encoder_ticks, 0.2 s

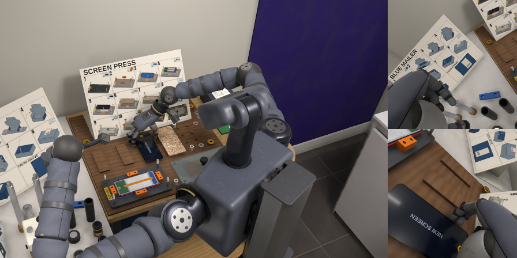R joints 91 43 -113 90 112 -33 -37, 571 -141 24, 6 -1 -100, 37 93 1, 79, tips 15 0 125, 24 93 125, 6 94 126, -10 40 66, -22 40 59. L joints 130 84 -92 127 98 -85 32, 400 310 321, -1 0 -100, -97 25 0, 14, tips 15 -27 124, 15 -67 125, 6 -43 74, -10 -40 66, -21 -39 60. Torso joints 636. Base. Camera -383 739 1311, 46 -57 -68, -73 -67 7
3089,2538,760,3072,3317,1674,1629,79,15,0,125,24,93,125,6,94,126,-10,40,66,-22,40,59,3526,2999,996,3495,3160,1082,2408,14,15,-27,124,15,-67,125,6,-43,74,-10,-40,66,-21,-39,60,636,0,0,2048

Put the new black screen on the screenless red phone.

3088,2539,761,3072,3318,1675,1628,72,15,3,125,24,89,125,6,90,126,-10,40,66,-22,40,59,3526,2999,996,3495,3160,1082,2408,14,15,-26,124,15,-67,125,6,-43,73,-10,-40,66,-21,-39,59,636,0,0,2048
